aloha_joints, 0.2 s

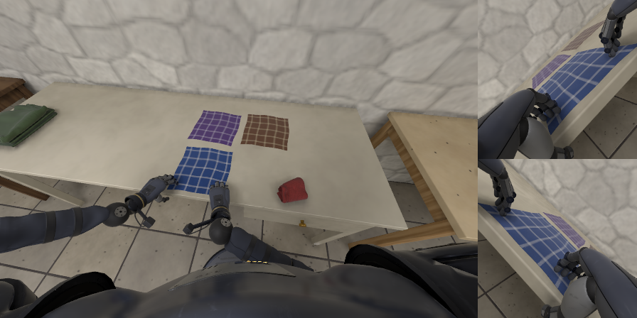R joints -5 3 -57 103 -51 -64 60, 386 65 801, 35 3 -94, 93 8 35, 57, tips 15 11 124, 21 83 125, 4 83 125, -13 84 122, -28 85 109. L joints 59 70 -117 108 117 25 -47, 434 265 801, 30 -18 -94, -80 49 -35, 58, tips 15 -10 124, 21 -83 125, 4 -83 125, -13 -84 122, -28 -86 109. Torso joints 754. Base. Head -5 55. Camera 121 -7 1455, 57 -5 -82, -9 -100 0
[1.027, 1.221, -2.039, 1.886, 2.035, 0.431, -0.829, 0.60, 0.015, -0.010, 0.124, 0.021, -0.083, 0.125, 0.004, -0.083, 0.125, -0.013, -0.084, 0.122, -0.028, -0.086, 0.109, -0.085, 0.044, -0.997, 1.791, -0.884, -1.114, 1.053, 0.60, 0.015, 0.011, 0.124, 0.021, 0.083, 0.125, 0.004, 0.083, 0.125, -0.013, 0.084, 0.122, -0.028, 0.085, 0.109, 0.754, 0.000, 0.000, 0.000, -0.088, 0.959]

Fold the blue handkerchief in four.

[1.012, 1.222, -2.032, 1.882, 1.995, 0.441, -0.794, 0.54, 0.015, -0.016, 0.124, 0.021, -0.080, 0.125, 0.004, -0.083, 0.125, -0.013, -0.078, 0.122, -0.027, -0.080, 0.109, -0.079, 0.053, -1.011, 1.789, -0.895, -1.118, 1.072, 0.54, 0.015, 0.016, 0.124, 0.021, 0.080, 0.125, 0.004, 0.082, 0.125, -0.013, 0.078, 0.122, -0.028, 0.079, 0.109, 0.753, 0.000, 0.000, 0.000, -0.087, 0.959]
